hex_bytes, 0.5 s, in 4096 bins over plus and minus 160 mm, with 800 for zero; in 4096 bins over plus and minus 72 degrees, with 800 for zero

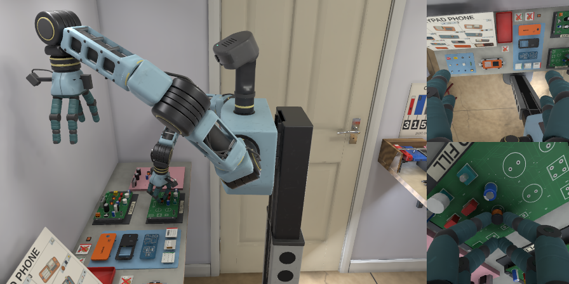R -237 779 1180, -16 98 11, -60 -1 -80, 10, tips 19 -14 131, 19 12 131, -19 6 130, -19 -6 130. L -318 279 717, 0 100 0, 5 0 100, 112, tips 19 66 131, 19 -66 131, -19 -66 131, -19 66 131. Base. Camera 813, 0 41 91, 100 0 0

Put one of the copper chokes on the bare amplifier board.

802801807800800800FFF800800800800800800800800800800800800800800800800800800000800800800800800800800800800800800800800800800
